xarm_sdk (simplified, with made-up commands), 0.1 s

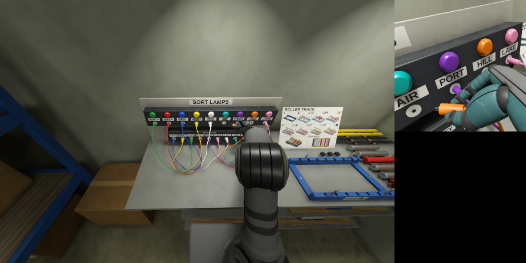R 617 -67 262, 64 50 -58, 61 -79 -1, 4, tips 11 26 105, 14 48 107, 5 38 53. Base. Head 0 42. Camera 23 159 741, 75 0 -66, 0 -100 0
arm.set_servo_cartesian([616.6, -66.9, 261.7, -179.4, -54.2, 37.4])
arm.set_gripper_position(40)
arm.move_thumb(11.4, 26.5, 105.1)
arm.move_index(13.9, 47.7, 106.7)
arm.move_middle(5.0, 38.0, 52.7)
base.move(0.0, 0.0, 0.0)
head.move(0.1, 41.5)

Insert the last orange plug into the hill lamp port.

arm.set_servo_cartesian([619.9, -111.7, 266.3, -179.9, -54.0, 24.8])
arm.set_gripper_position(0)
arm.move_thumb(14.4, 40.0, 101.6)
arm.move_index(15.7, 33.7, 102.2)
arm.move_middle(5.0, 38.0, 52.6)
base.move(-0.1, 0.0, 0.0)
